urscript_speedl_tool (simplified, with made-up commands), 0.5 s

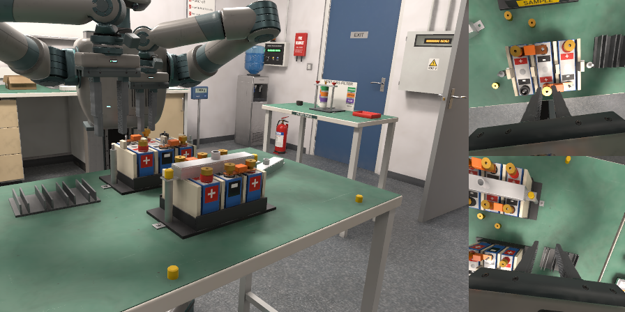R -271 175 826, 0 100 0, -73 0 -68, 44. L -260 226 1127, -1 100 0, -73 -1 -68, 25. Base. Camera 378, 1 26 97, 100 -5 0

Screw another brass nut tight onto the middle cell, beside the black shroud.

right: speedl(in_tool([0.000, 0.000, 0.000, 0.00, 0.00, 0.00]), a=5)
right: rq_move(167)
left: speedl(in_tool([0.000, 0.000, 0.005, 0.00, 0.00, 0.00]), a=5)
left: rq_move(236)
set_base([0.000, 0.000, 0.000])
